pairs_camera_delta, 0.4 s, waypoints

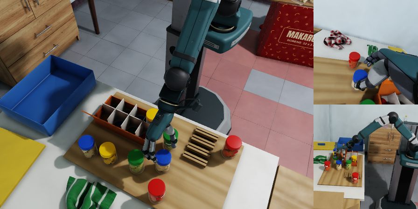R 22 150 798, 21 82 53, -80 46 -40, 65, tips 15 7 125, 21 87 126, 4 87 126. Base. Camera 1632, 0 -61 -79

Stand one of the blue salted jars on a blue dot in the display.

position x=+1 y=+14 z=+17 rotation rx=-0.3 ry=+0.0 rz=+0.0 grip=+1 thumb thumb_x=+0 thumb_y=+0 thumb_z=+0 index index_x=+0 index_y=+0 index_z=+0 middle middle_x=+0 middle_y=+0 middle_z=+0
